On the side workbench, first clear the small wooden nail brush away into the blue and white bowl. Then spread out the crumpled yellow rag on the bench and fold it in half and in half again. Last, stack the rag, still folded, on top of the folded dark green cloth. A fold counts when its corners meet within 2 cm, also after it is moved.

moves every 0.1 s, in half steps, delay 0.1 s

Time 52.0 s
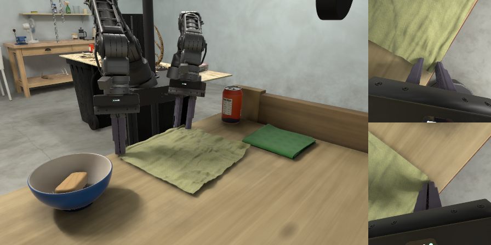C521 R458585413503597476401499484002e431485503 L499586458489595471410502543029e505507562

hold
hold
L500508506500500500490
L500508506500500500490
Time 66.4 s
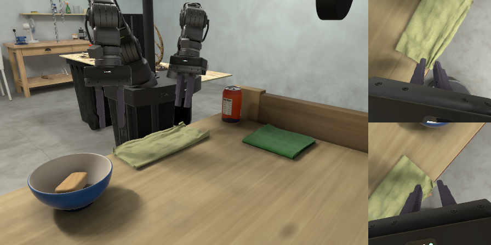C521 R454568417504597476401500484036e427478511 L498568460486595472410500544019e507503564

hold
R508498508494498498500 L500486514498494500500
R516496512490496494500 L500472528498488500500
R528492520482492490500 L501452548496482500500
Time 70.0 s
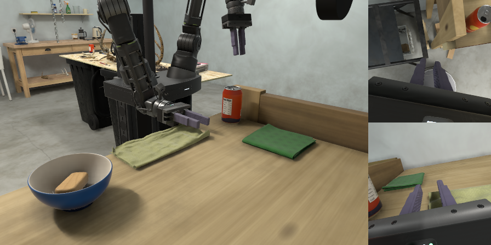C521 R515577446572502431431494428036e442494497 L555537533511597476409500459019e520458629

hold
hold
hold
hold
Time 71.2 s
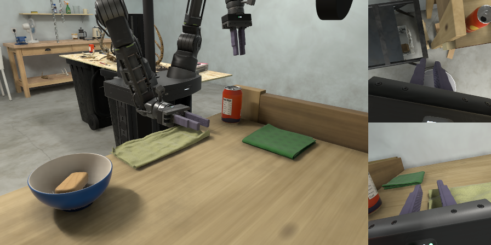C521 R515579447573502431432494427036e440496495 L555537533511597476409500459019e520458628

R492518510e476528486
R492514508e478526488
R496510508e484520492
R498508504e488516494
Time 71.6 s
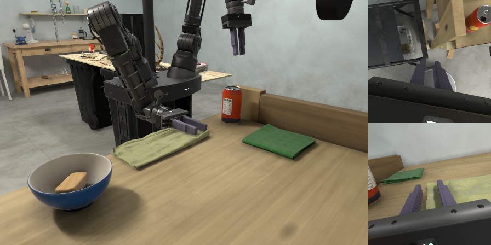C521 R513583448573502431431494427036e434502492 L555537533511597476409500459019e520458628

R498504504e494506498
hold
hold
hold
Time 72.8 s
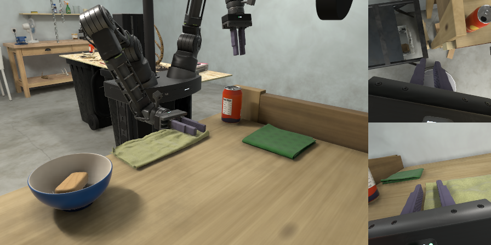C521 R512583447573501432432493427029e428505491 L555537533511597476409500459019e520458628

R490504492496500506500e484506500
R490504494496500504500e486506500
Re492508498
hold
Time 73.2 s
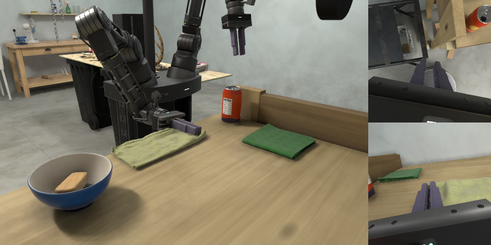C521 R511583446573501432432489427005e425506492 L555537533511597476409500459019e520458628

hold
hold
hold
R496490498504502498500e484492506
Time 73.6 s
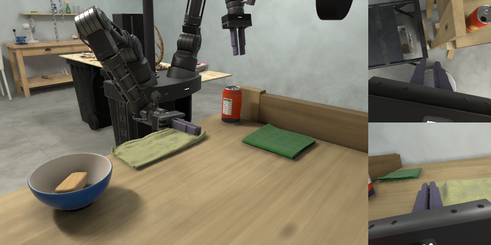C521 R511583446573501432432489427005e424506491 L555537533511597476409500459019e520458628

R492472496508502494500e470480515
R488448492510500490500e470462523
R486434488512500488500e477446530
R478434480516500486500
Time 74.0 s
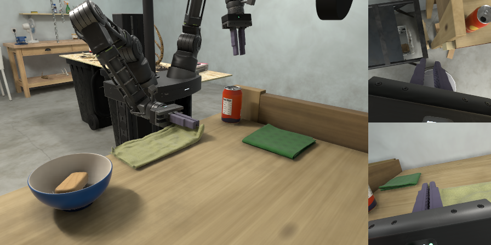C521 R509576444573502431431497427004e420502494 L555536533511597476409500459019e520458628

R472442474516500484500
R474454476512500486500
R482466482510500490500
R490482492
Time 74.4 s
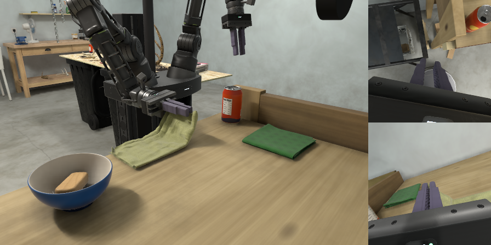C521 R504564438573502432432512428004e416491502 L555537533511597476409500459019e520458628

R496494500
hold
hold
hold
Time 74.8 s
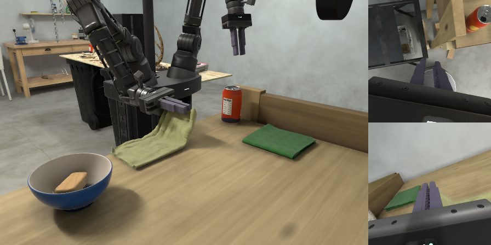C521 R503563438573502431432514428004e415489504 L555537533511597476409500459019e520458628

hold
R500498504
hold
hold
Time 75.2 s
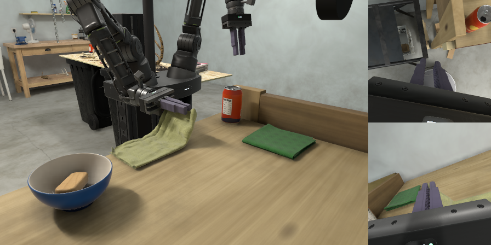C521 R503563438573502431432514428004e415489504 L555537533511597476409500459019e520458628

R494494496506500494500
R486488488514500488500
R476484480520502482500
R470482473524502476500
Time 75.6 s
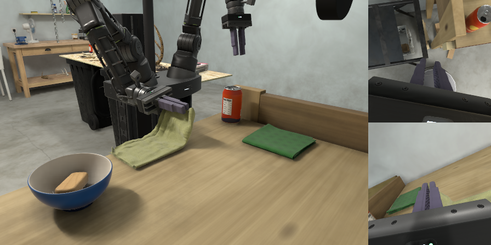C521 R501562436573502432433523429004e414488505 L555537533511597476409500459019e520458628

R467482471526502474500
R465482471528502474500
R465488469528502476500
R467494469528502474500
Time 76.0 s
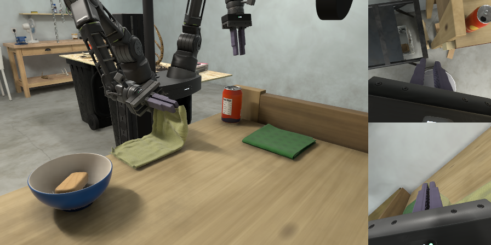C521 R493558428572502431439550438003e411486507 L555537533511597476409500459019e520458628

R465498471528502474500
R465500471526500474500
R465500471526500474500
R465502471528502474500
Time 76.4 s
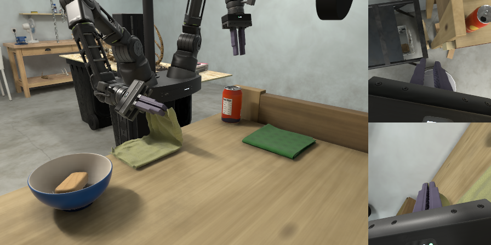C521 R486559421572502431452573451003e408488508 L555537533511597476409500459019e520458628

R468508473528502474500
R468516473528502474500
R470522473528500474500
R470524473528500474500
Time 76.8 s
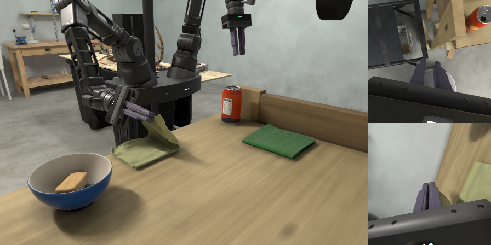C521 R479562414572502431468589469003e405492506 L555537533511597476409500459019e520458628

R470528475528502474500
R472530476526502474500
R474538476526502474500e482548484
R476546478526500476500e482552484
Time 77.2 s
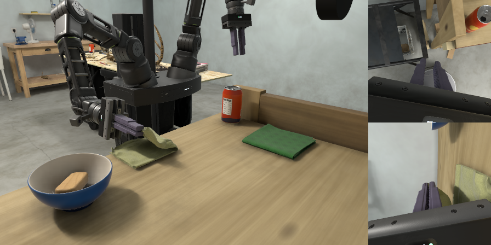C521 R472569408572501431487599489003e402500503 L555537533511597476409500459019e520458628

R480546484524500480500
R484542488520500482500
R488532492514502488500
R492522496508502494500
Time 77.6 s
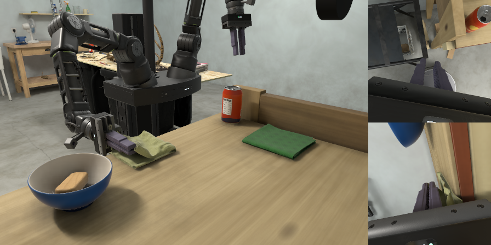C521 R468579404572502431503600505003e399510500 L555537533511597476409500459019e520458628

R498510500
R500500502500500498500
hold
hold
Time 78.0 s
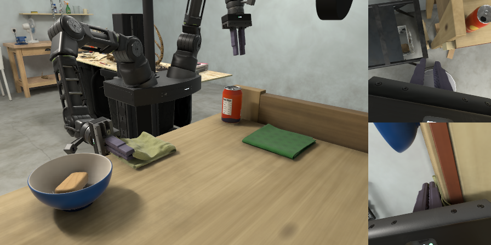C521 R467581403572502430505600507003e399513499 L555537533511597476409500459019e520458628

R498500502492500506500
R498502502486500512500
R500502504490500508500
R498500506
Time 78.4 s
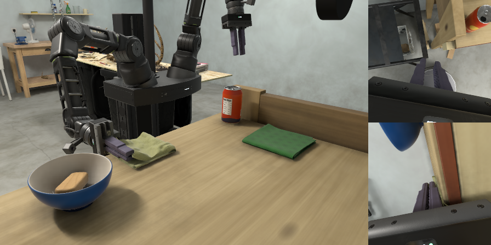C521 R467582403572501430500600501003e399514498 L555537533511597476409500459019e520458628

R494500510
R490500514
R486500516
R484500514
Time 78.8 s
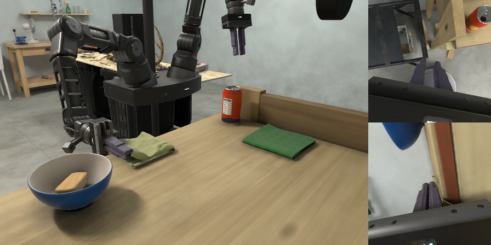C521 R466582405572501430499600501003e398513499 L555537533511597476409500459019e520458628

R490500510
hold
hold
hold
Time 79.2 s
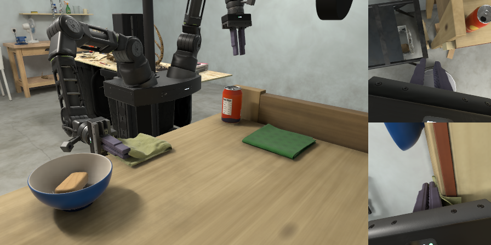C521 R464582406572501430499600501003e397513500 L555537533511597476409500459019e520458628

hold
R498496504500500500511
R498492504500500500523
R500486504
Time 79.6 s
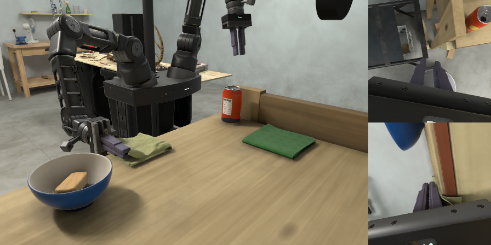C521 R464582406572501430499600501004e397512500 L555537533511597476409500459019e520458628

R500482502500500500528
R500484502
R500486502
R498490500
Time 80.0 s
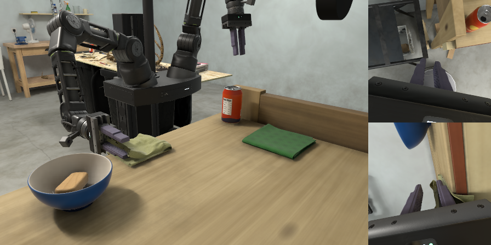C521 R464578406572501430499600501035e397510501 L555537533511597476409500459019e520458628

R496490498
R488490492
R482492484
R478496478
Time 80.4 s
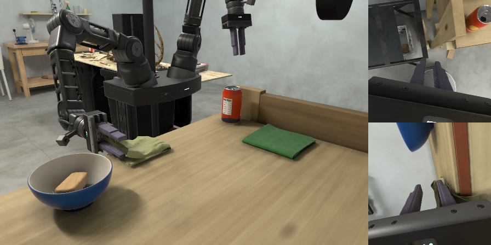C521 R462577404572501430499600501035e397509501 L555537533511597476409500459019e520458628

R474498474
R474498476
R476496478
R486496488
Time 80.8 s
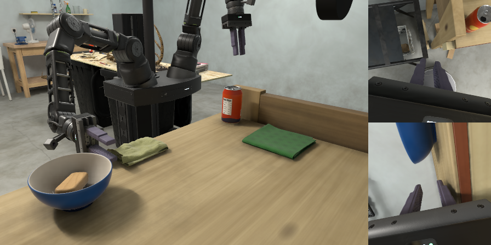C521 R457577398572501431499600501035e397511500 L555537533511597476409500459019e520458628

hold
hold
hold
hold
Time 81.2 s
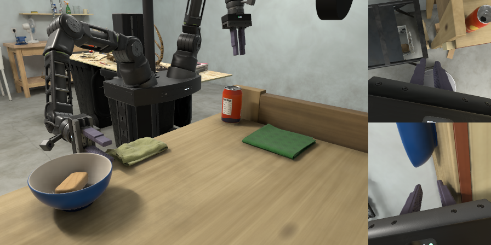C521 R455577397572501430499600501035e398512500 L555537533511597476409500459019e520458628

hold
hold
hold
hold
